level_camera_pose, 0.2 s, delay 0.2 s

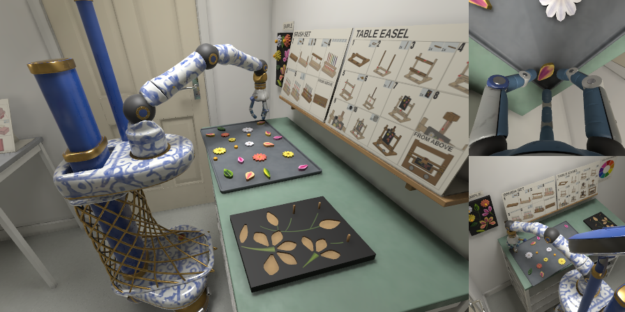R 121 414 1185, 0 100 0, -48 0 88, 39, tips 0 -28 146, 24 14 147, -23 13 147. Base. Camera 470, -3 49 87, 100 6 0
R530604546500600500452500588039t500500500i500500500m500500500 B500500500

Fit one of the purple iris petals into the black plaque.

R530610546500600500455500589039i500500499
